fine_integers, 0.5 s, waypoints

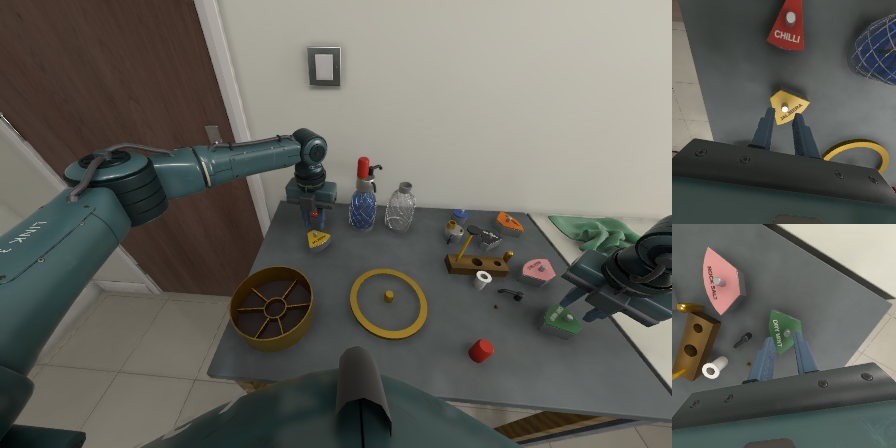R 367 -431 794, 14 -16 -98, -76 -65 0, 26. L 563 99 792, 0 0 -100, -14 -99 0, 26. Base. Camera 112 6 1206, 74 6 -67, 8 -100 0
36672,-43061,79383,27666,-12650,2983,2600,56290,9876,79228,-31301,2276,54,2570,0,0,0

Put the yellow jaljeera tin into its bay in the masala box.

36718,-43518,75816,27663,-12649,2987,2600,56289,9872,79227,-31301,2277,54,2570,-17,-6,0
